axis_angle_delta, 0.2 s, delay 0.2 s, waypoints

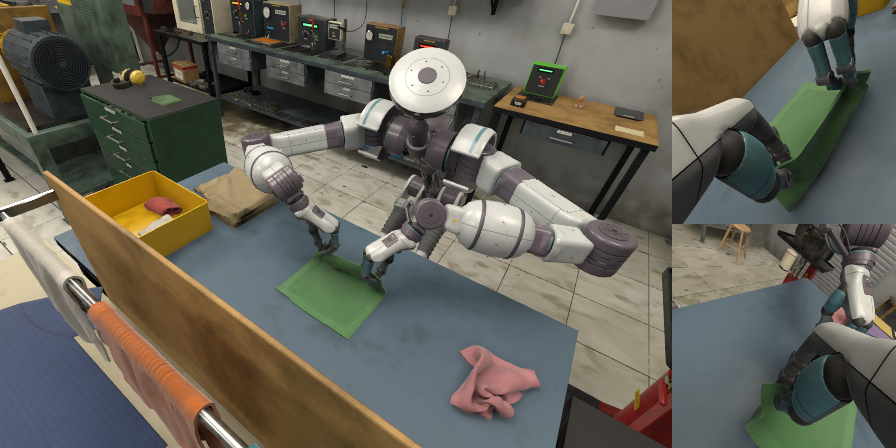R 640 -47 79, 0 1 -100, -30 95 1, 0, tips 23 52 152, 30 70 155, 6 68 153. L 635 147 74, 5 -3 -100, -87 48 -6, 0, tips 21 -50 152, 30 -69 154, 7 -67 153. Base. Camera 1312 462 825, -65 -45 -61, -60 80 5

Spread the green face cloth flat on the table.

right position: -2.0 -0.3 -2.7; rotation: -0.31 0.71 -0.64 0.1; thumb: 0.2 2.2 -0.9; index: -0.1 -2.0 -0.8; middle: 0.1 -0.7 -0.3
left position: -2.0 -0.2 -2.5; rotation: 0.01 0.53 0.85 0.5; thumb: 0.4 -2.4 -1.0; index: -0.1 1.7 -0.7; middle: 0.0 0.5 -0.2
base: 0.0 0.0 0.0
